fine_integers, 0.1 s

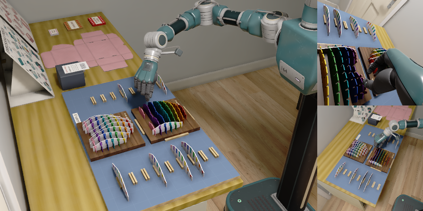R 556 -238 121, 9 9 -99, 64 76 12, 4, tips 15 33 125, 16 61 125, 6 44 74, -10 40 65, -22 40 59. Camera 956 889 947, -29 -75 -59, -93 37 -1
55564,-23799,12086,10509,28989,1716,418,1542,3317,12455,1599,6083,12542,620,4387,7422,-963,4031,6525,-2187,3981,5875

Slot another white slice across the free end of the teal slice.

56613,-27848,12117,12955,27895,1627,417,1528,3331,12453,1647,6085,12538,617,4401,7402,-964,4043,6503,-2087,3881,5958
